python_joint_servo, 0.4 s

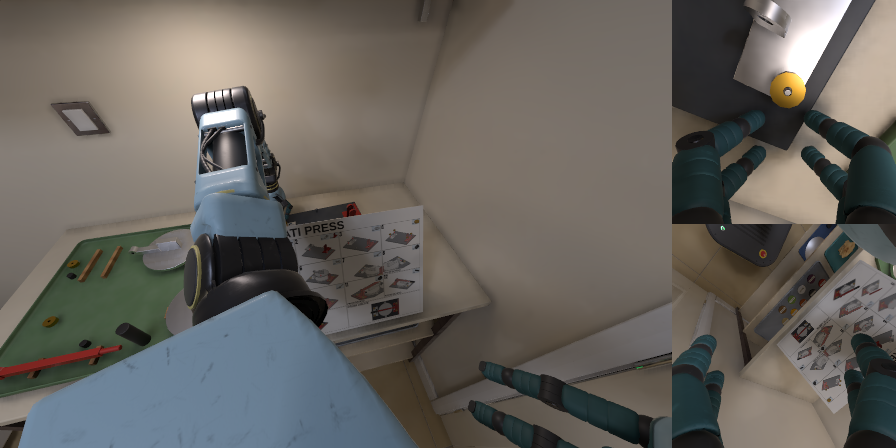R joints 142 45 -105 137 -46 59 144, 264 -23 1157, 1 39 -92, -48 81 34, 112, tips 19 -66 131, 19 66 131, -19 66 131, -19 -66 131. L joints -32 113 -51 69 -7 41 122, 205 705 852, 0 -1 -100, -98 -21 0, 33, tips 19 25 131, 19 -24 131, -19 -25 131, -19 24 131. Torso joints 735. Base. Head 60 46. Camera 92 74 1436, 35 60 -72, 87 -50 0
right.servo_j([2.482, 0.792, -1.835, 2.395, -0.800, 1.023, 2.517])
right.gripper.move(0.112)
right.move_thumb(0.019, -0.066, 0.131)
right.move_index(0.019, 0.066, 0.131)
right.move_middle(-0.019, 0.066, 0.131)
right.move_ring(-0.019, -0.066, 0.131)
left.servo_j([-0.562, 1.974, -0.883, 1.209, -0.123, 0.709, 2.124])
left.gripper.move(0.033)
left.move_thumb(0.019, 0.025, 0.131)
left.move_index(0.019, -0.024, 0.131)
left.move_middle(-0.019, -0.025, 0.131)
left.move_ring(-0.019, 0.024, 0.131)
torso.move(0.735)
base.move(0.000, 0.000, 0.000)
head.move(1.047, 0.798)

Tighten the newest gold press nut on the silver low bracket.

right.servo_j([2.484, 0.798, -1.835, 2.400, -0.799, 1.025, 2.517])
left.servo_j([-0.452, 2.103, -1.023, 1.517, -0.055, 0.530, 2.103])
left.gripper.move(0.032)
left.move_thumb(0.019, 0.024, 0.131)
left.move_index(0.019, -0.023, 0.130)
left.move_middle(-0.019, -0.024, 0.131)
